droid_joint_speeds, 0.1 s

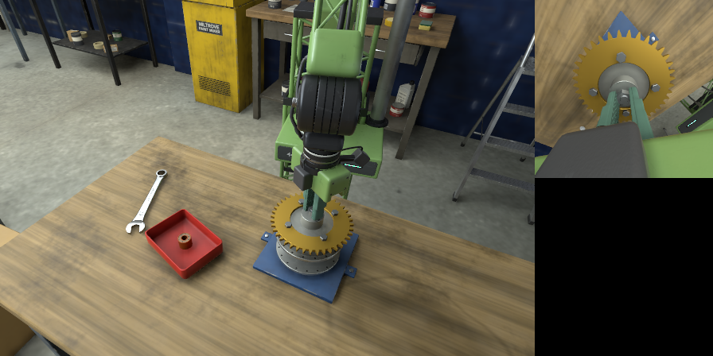R joints -6 19 126 0 35 50, 625 65 131, 0 0 -100, -70 -72 0, 18. Torso joints 547. Camera 1101 100 617, -74 -20 -64, -28 96 1

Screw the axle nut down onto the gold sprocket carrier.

[0.00, 0.01, -0.02, -0.01, 0.05, 1.56, 1.00, 0.000]
